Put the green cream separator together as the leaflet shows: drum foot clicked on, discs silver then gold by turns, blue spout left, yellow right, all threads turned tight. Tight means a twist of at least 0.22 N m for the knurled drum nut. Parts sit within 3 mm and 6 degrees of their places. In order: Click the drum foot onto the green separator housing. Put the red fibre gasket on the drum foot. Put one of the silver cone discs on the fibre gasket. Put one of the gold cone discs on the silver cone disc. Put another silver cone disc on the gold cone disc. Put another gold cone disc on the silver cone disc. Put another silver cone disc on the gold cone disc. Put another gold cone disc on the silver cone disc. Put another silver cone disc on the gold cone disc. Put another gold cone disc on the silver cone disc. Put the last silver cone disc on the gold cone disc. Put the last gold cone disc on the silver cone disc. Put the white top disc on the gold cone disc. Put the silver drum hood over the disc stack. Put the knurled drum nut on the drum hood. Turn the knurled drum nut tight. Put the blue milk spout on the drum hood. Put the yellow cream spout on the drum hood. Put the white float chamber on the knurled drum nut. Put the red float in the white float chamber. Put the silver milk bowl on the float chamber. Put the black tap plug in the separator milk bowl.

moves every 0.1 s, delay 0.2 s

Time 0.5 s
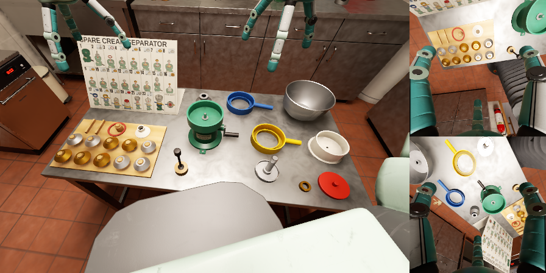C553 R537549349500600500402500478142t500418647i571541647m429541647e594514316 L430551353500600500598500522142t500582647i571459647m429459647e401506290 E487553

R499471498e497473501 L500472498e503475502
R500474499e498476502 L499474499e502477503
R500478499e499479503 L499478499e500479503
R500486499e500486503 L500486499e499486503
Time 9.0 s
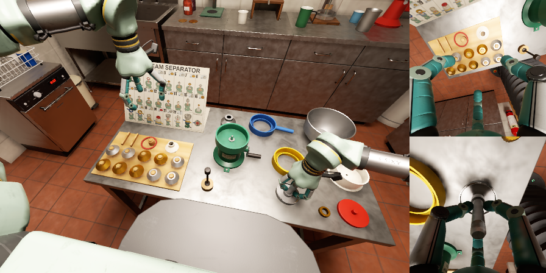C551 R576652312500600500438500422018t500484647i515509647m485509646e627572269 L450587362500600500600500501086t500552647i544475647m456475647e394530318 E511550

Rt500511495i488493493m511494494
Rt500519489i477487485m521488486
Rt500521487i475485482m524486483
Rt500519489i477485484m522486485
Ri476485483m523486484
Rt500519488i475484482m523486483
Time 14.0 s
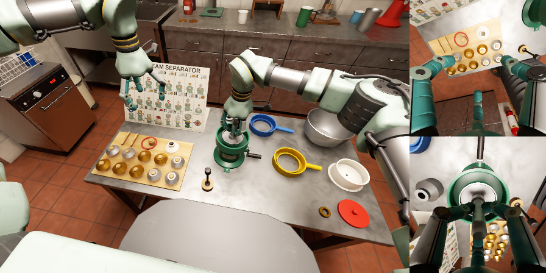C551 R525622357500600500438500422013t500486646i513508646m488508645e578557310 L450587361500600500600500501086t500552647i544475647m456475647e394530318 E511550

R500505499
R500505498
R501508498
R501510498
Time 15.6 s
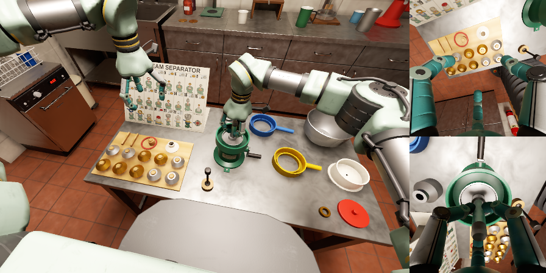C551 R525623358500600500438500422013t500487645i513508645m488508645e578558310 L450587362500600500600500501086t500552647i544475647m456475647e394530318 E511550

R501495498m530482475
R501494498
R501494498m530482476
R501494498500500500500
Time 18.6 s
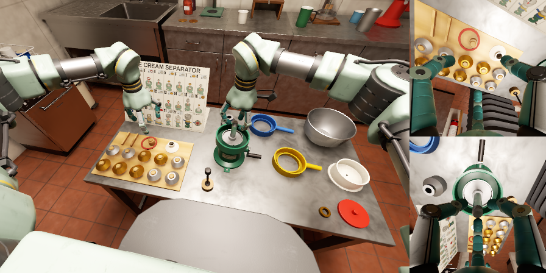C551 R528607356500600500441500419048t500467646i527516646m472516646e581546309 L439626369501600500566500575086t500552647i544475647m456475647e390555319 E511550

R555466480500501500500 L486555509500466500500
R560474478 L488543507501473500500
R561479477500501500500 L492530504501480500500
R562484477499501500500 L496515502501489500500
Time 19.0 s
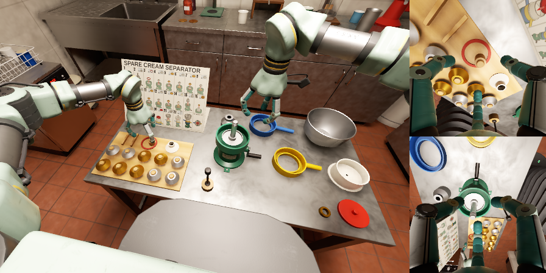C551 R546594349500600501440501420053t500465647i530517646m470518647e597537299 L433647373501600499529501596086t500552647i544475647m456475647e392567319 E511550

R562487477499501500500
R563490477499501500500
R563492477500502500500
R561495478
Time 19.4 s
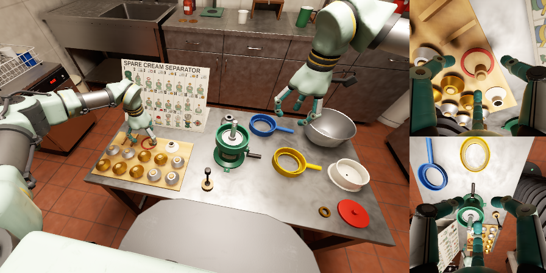C551 R571588340500600500439500421053t500465647i530517646m470518647e613534286 L432651374501600500520500598086t500552647i544475647m456475647e392570319 E511550

R556497479
R544498483
R531498488
R516499493 L499499499
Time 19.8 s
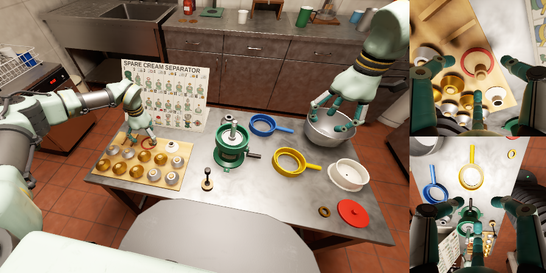C551 R589588334499600501438500422053t500465647i530517646m470518647e624534273 L432651374501600500520500598086t500552647i544475647m456475647e392570319 E511550

R507499497
hold
hold
hold
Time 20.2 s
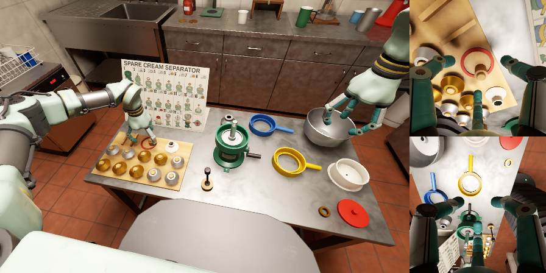C551 R593588333500600500438500422053t500465647i530517646m470518647e626534270 L432651374501600500520500598086t500552647i544475647m456475647e392570319 E511550

hold
L501501498
L501503498
L500505498
L500505499
L500506499
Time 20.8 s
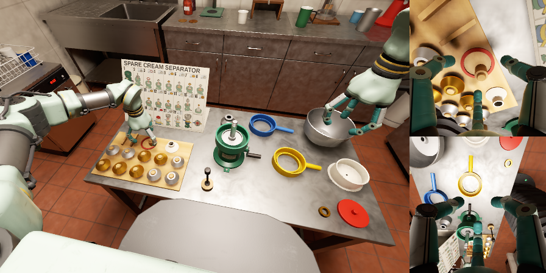C551 R593588333500600500438500422053t500465647i530517646m470518647e626534270 L432652373501600500520500598086t500552647i544475647m456475647e392571319 E511550

L500506499
L500505498
L500505498
L500505498
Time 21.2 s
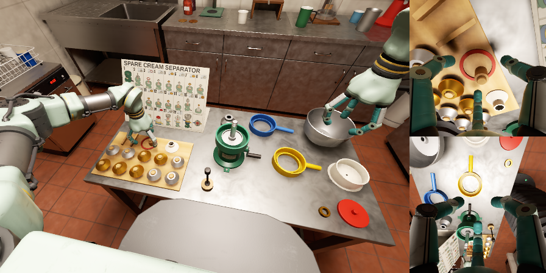C551 R593588333500600500438500422053t500465647i530517646m470518647e626534270 L432655373501600500520500598086t500552647i544475647m456475647e393572319 E511550

L500506499
L500506499
L500505499
L500505499500500501500
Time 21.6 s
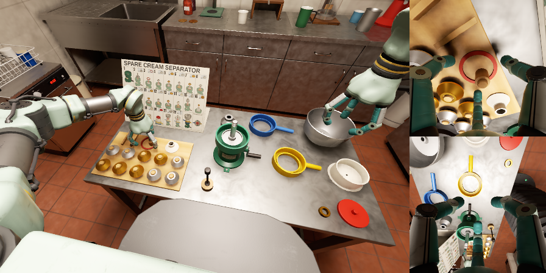C551 R593588333500600500438500422053t500465647i530517646m470518647e626534270 L432658373501600500520500598086t500552647i544475647m456475647e393573319 E511550

L500505499
L501505499
L500498499
Li499500500
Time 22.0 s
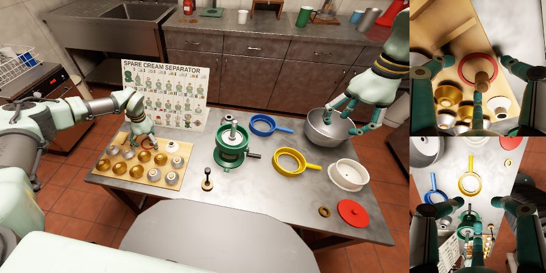C551 R593588333500600500438500422053t500465647i530517646m470518647e626534270 L432659374500600500520500598086t500552647i545474647m456474647e394574320 E511550

Li499500500m499500500
hold
hold
hold
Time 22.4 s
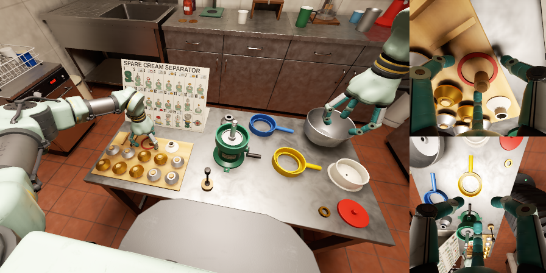C551 R593588333500600500438500422053t500465647i530517646m470518647e626534270 L432659373500600500520500598087t500552647i544474647m456474647e394574319 E511550

L500499498t500496500i496503500m504502500
hold
Lt500495500i496502500m504502500
Lt500495500i496502500m504502500
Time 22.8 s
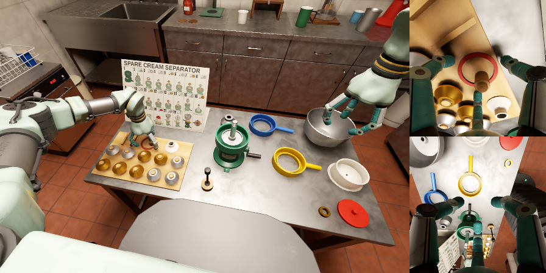C551 R593588333500600500438500422053t500465647i530517646m470518647e626534270 L432659373500600500520500598082t500550647i543476647m457475647e394574319 E511550

Lt500495500i496502500m504503500
Lt500495500i496502500m504503500
Lt500494500i496502500m504503500
Lt500494500i496503500m504502500
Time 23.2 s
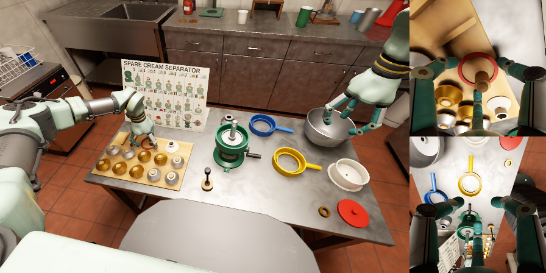C551 R593588333500600500438500422053t500465647i530517646m470518647e626534270 L432659373500600500520500598072t500544647i538478647m461478647e394574319 E511550

Lt500499500i496503500m505502500
Lt500496499i496502499m504502499
Lt500493498i492504498m507504498
L500499499i493504498
Lt500493499i492505499m507504499
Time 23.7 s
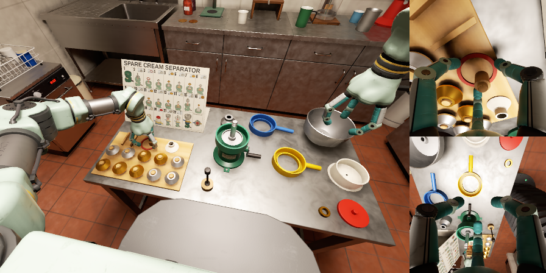C551 R593588333500600500438500422053t500465647i530517646m470518647e626534270 L432659373500600500520500598064t500539647i535480647m465480646e394574319 E511550

Lt500495499i492504499m508504499
Lt500494499i491505499m509505499
Li490506498m510505498
Lt500492498i489506497m511506497
Li488507497m512507497
L500498499t500491497i487508496m513507496
L501490499
L506479498
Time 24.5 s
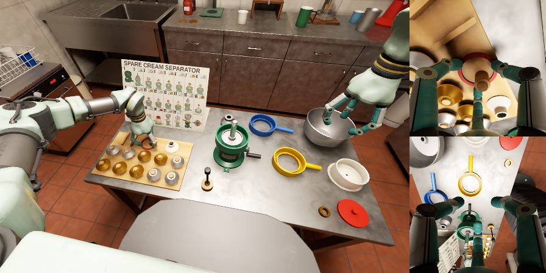C551 R593588333500600500438500422053t500465647i530517646m470518647e626534270 L432658373500600500520500598057t500535646i533481646m467482646e394574320 E511550

L518466496
L531457493
L543452492
L549451491
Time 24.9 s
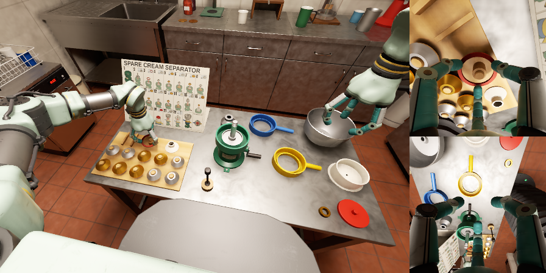C551 R593588333500600500438500422053t500465647i530517646m470518647e626534270 L438649372500600500520500598057t500535646i533481646m467482646e394569320 E511550

L553453491
L554454490
L556455490
L556456489
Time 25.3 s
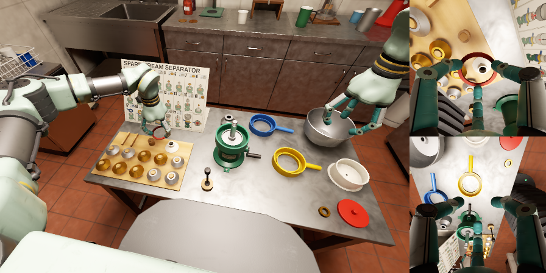C551 R593588333500600500438500422053t500465647i530517646m470518647e626534270 L456632369500600500520500598057t500535646i533481646m467482646e401561326 E511550

L557458489
L558460489
L560462489
L561465489
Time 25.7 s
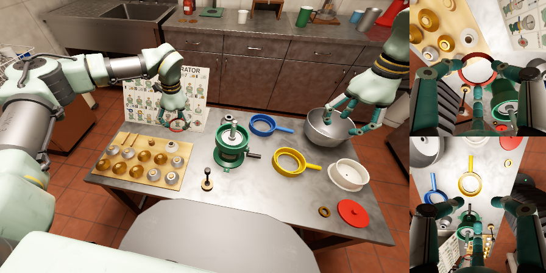C551 R593588333500600500438500422053t500465647i530517646m470518647e626534270 L476617365500600500520500598057t500535646i533481646m467482646e415553332 E511550

L562468488
L564472488
L565479488
L564490488
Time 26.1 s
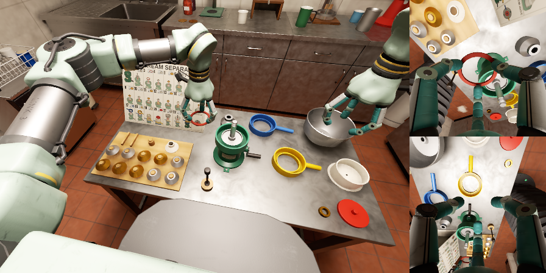C551 R593588333500600500438500422053t500465647i530517646m470518647e626534270 L499605361499600500520500598057t500535646i533481646m467482646e433546336 E511550

L556507489
L545523491
L528539494
L514545497
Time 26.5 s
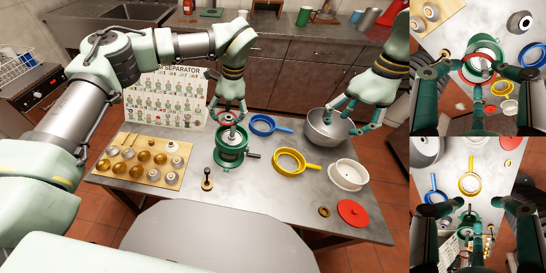C551 R593588333500600500438500422053t500465647i530517646m470518647e625534270 L520606358499600500520500598057t500535646i533481646m467482646e453547336 E511550

L504541498
L500529499
L499515499
hold
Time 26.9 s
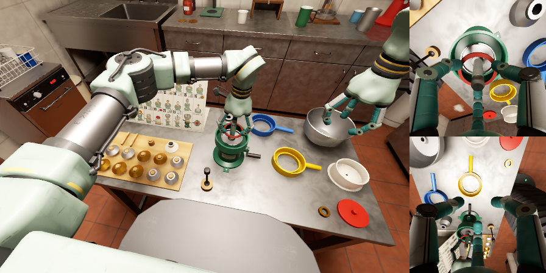C551 R593588333500600500438500422053t500465647i530517646m470518647e625534270 L524621357499600500520500598057t500535646i533481646m467482646e457556335 E511550

L499500499
hold
hold
hold
hold
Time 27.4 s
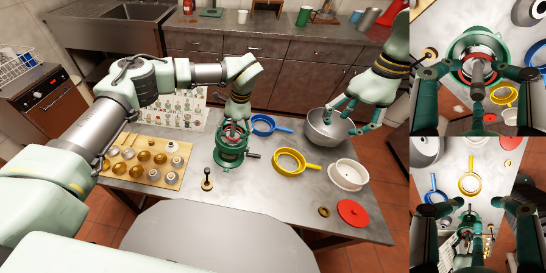C551 R593588333500600500438500422053t500465647i530517646m470518647e625534270 L524623357500600500520500598057t500535646i533481646m467482646e457558335 E511550

L497498498
hold
L497498499
hold
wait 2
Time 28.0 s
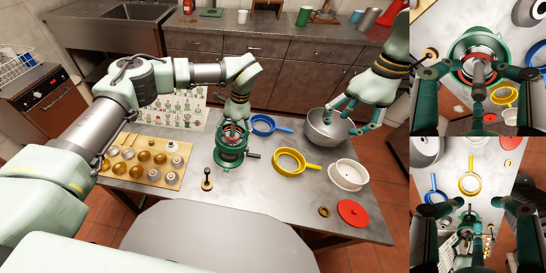C551 R593588333500600500438500422053t500465647i530517646m470518647e625534270 L524623357500600500520500598057t500535646i533481646m467482646e457557335 E511550

L499503500
L499507500
L499511500
L499512500
L499511499
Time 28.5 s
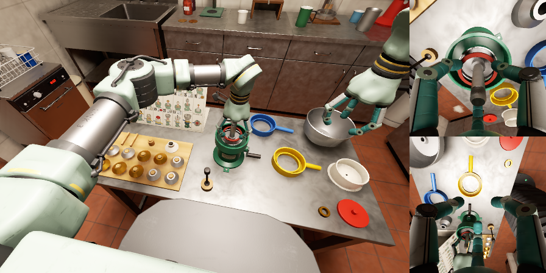C551 R593588333500600500438500422053t500465647i530517646m470518647e625534270 L524626357500600500520500598057t500535646i533481646m467482646e457559335 E511550

L499509499
L499505499
hold
hold
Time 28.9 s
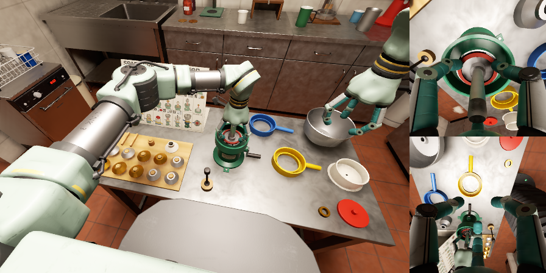C551 R593588333500600500438500422053t500465647i530517646m470518647e625534270 L524629358500600500520500598057t500535646i533481646m467482646e457561335 E511550

hold
Li487507496
Lt500495499i491505498m509505498
Lt500502500i498501499m502501499
Lt500507500i503498500m497498500
Lt500508500i504497500m496497500
Lt500505501m496497501
L499497499
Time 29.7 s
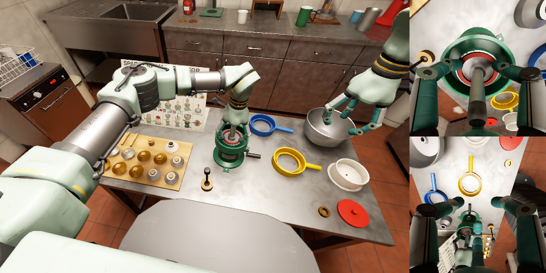C551 R593588333500600500438500422053t500465647i530517646m470518647e625534270 L524629358500600500520500598061t500539646i533481646m466481646e457562335 E511550

L499493499
L499488498
L499484498
L499484499
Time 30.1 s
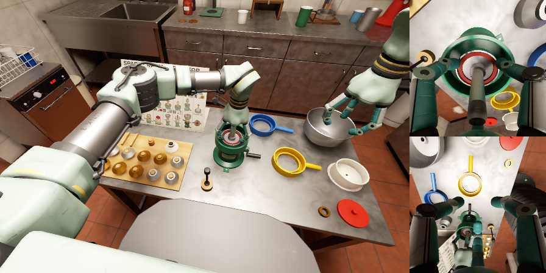C551 R593588333500600500438500422053t500465647i530517646m470518647e625534270 L524628358500600500520500598068t500542647i536479646m463479647e457560335 E511550

L499489499
hold
hold
hold
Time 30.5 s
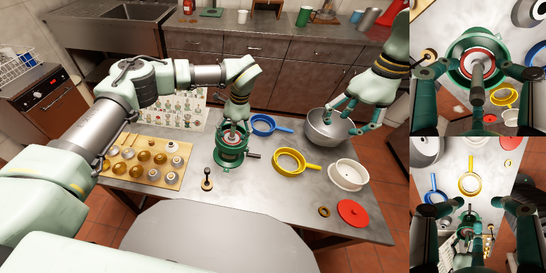C551 R593588333500600500438500422053t500465647i530517646m470518647e625534270 L524624358500600500520500598068t500542647i536479646m463479647e457558335 E511550

L496488498i500501500m501500500
L492476497500499500500
L483462496500498499500
L473457493500497500500e474477502
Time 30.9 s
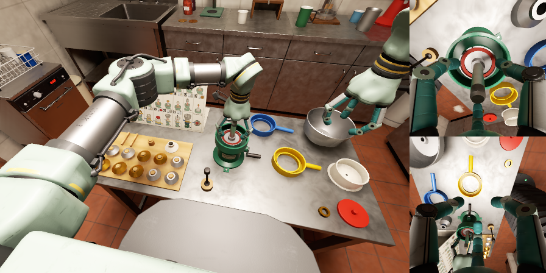C551 R593588333500600500438500422053t500465647i530517646m470518647e625534270 L523620357500600500520500598068t500542647i537479646m464479647e456556335 E511550

L460466490500496500500e462485502
L450483488500495500500
L443508487500494500500
L442526486500494500500
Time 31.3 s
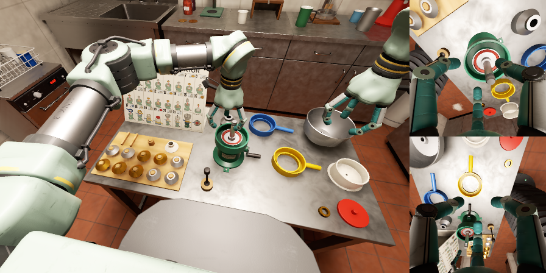C551 R593588333500600500438500422053t500465647i530517646m470518647e625534270 L511609355500600500515500599068t500542647i537480646m464479647e442549336 E511550

L444540486499494500500
L447546487499494500500
L450550488499494500500
L452552488500495500500
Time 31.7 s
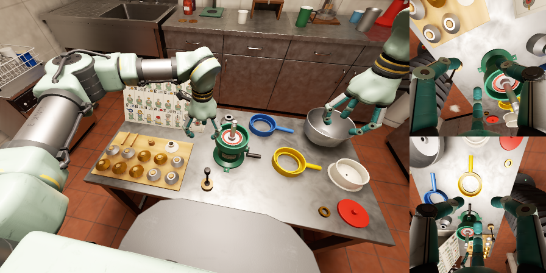C551 R593588333500600500438500422053t500465647i530517646m470518647e626534270 L491621350500600500507500600068t500542647i537480646m464479647e422558334 E511550

L454552488500495500500
L458549489500496500500
L466539491500497500500
L475527493500498500500
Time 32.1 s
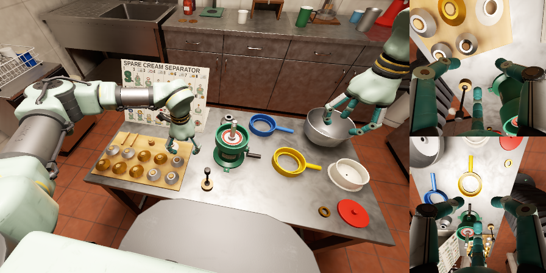C551 R593588333500600500438500422053t500465647i530517646m470518647e626534270 L475640347500600500501500600068t500542647i537480646m464479647e407569328 E511550

L486514496
L494505498500499500500
L499500499
hold
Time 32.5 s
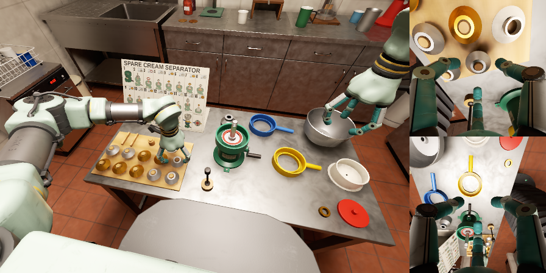C551 R593588333500600500438500422053t500465647i530517646m470518647e626534270 L468647346501600500499500600068t500542647i537480646m464479647e402573324 E511550

hold
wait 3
L501499499
hold
hold
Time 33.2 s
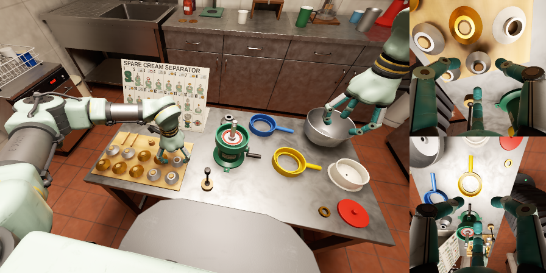C551 R593588333500600500438500422053t500465647i530517646m470518647e626534270 L468647345500600500499500600068t500542647i537480646m464479647e402574324 E511550

hold
L499506499
L499513499
L499519499
L499519499
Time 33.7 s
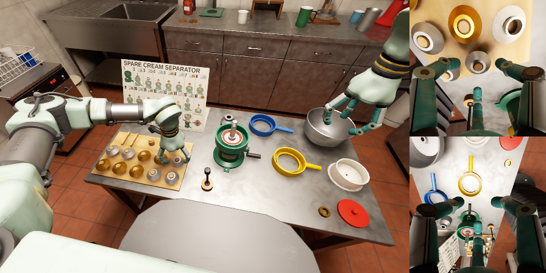C551 R593588333500600500438500422053t500465647i530517646m470518647e626534270 L468649345500600500499500600068t500542647i537480646m464479647e403575324 E511550

L500516499
L500513499
hold
hold
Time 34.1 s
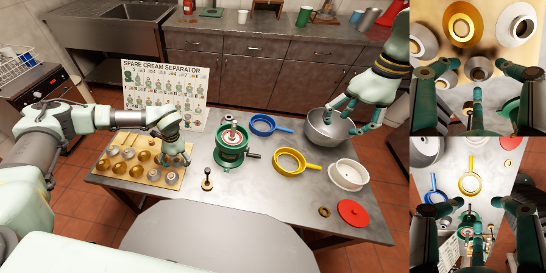C551 R593588333500600500438500422053t500465647i530517646m470518647e626534270 L468656345500600500499500600068t500542647i537480646m464479647e404579324 E511550

hold
L499499499
hold
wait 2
Lt500494500i496502501m505503500
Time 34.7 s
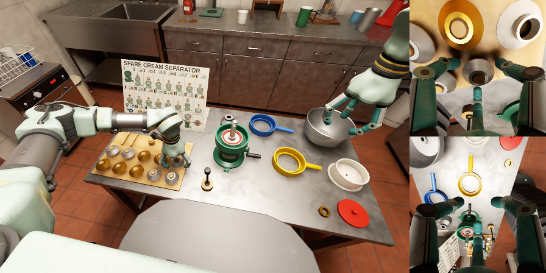C551 R593588333500600500438500422053t500465647i530517646m470518647e626534270 L468657345500600500499500600068t500542647i537480646m464479647e404579323 E511550

hold
Lt500494500i495502500
Lt500495500i495502500m504503500
Lt500496499i495502499m504503499
Lt500494498i492504498m508505498
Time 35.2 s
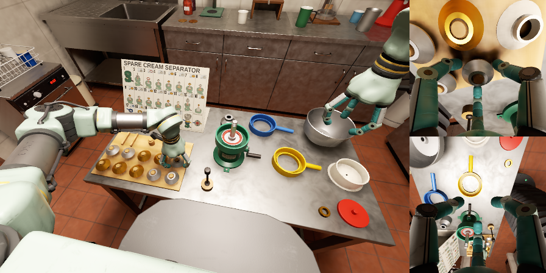C551 R593588333500600500438500422053t500465647i530517646m470518647e626534270 L468657345500600500499500600057t500536647i532482647m468481647e404579323 E511550

Li493504498
Lt500493499i493505498m508505498
Lt500494499
Li493504498
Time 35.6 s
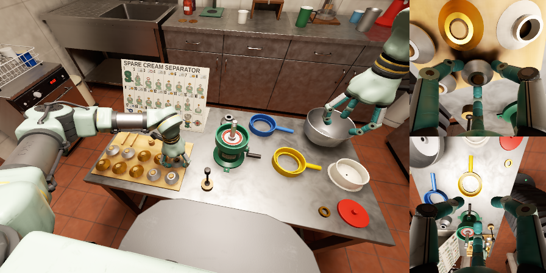C551 R593588333500600500438500422053t500465647i530517646m470518647e626534270 L468657345500600500499500600053t500534646i530483647m470482647e404579323 E511550

L500495499
L500488499
L501478499
L503469500
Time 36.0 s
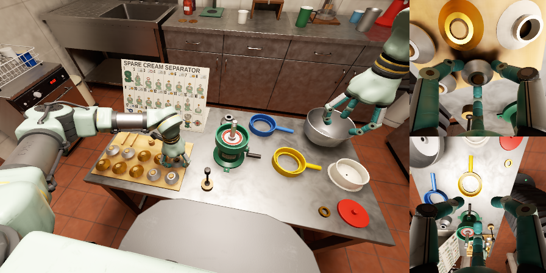C551 R593588333500600500438500422053t500465647i530517646m470518647e626534270 L468656345500600500499500600053t500534647i530483647m470482647e404578324 E511550

L510459502
L518450503
L527444505
L533443506
